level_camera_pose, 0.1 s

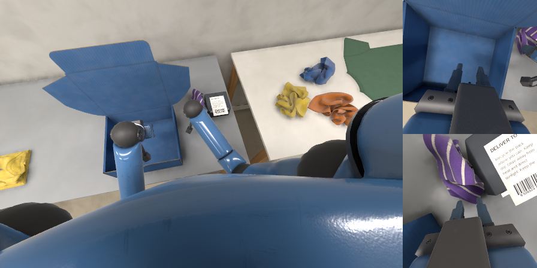R -15 744 435, 8 91 42, 98 0 -18, 32. L -231 620 279, -9 90 43, 98 0 20, 35. Base. Camera 1594, 0 92 40, 100 0 0
R496686359508591542598500482032 L442655320491590543598500520035 B500500500

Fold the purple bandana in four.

R496686359507591542598500482032
